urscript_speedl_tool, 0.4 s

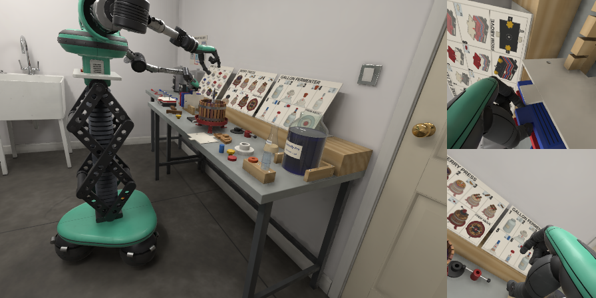R -46 37 1202, 44 86 25, 75 -51 42, 32, tips 15 14 124, 15 79 125, 6 44 74, -10 40 66, -22 39 59. L -232 254 1916, -35 70 62, -87 0 -49, 12, tips 15 -28 124, 16 -66 125, 6 -44 67, -9 -40 60, -21 -40 54. Base. Camera 1184, 4 35 94, 99 -10 0

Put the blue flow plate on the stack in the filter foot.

speedl(in_tool([0.000, 0.000, 0.000, 0.00, 0.00, 0.00]), a=5) # right
rq_move(169) # right
set_thumb([0.000, 0.000, 0.000]) # right
set_index([0.000, 0.000, 0.000]) # right
set_middle([0.000, 0.000, 0.000]) # right
set_ring([0.000, 0.000, 0.000]) # right
set_little([0.000, 0.000, 0.000]) # right
speedl(in_tool([-0.032, 0.001, -0.032, 0.00, 0.00, 0.00]), a=5) # left
rq_move(255) # left
set_thumb([0.000, 0.000, 0.000]) # left
set_index([0.000, 0.000, 0.000]) # left
set_middle([0.000, 0.000, -0.005]) # left
set_ring([-0.002, -0.002, -0.004]) # left
set_little([0.000, -0.001, -0.003]) # left
set_base([0.000, 0.000, 0.000])
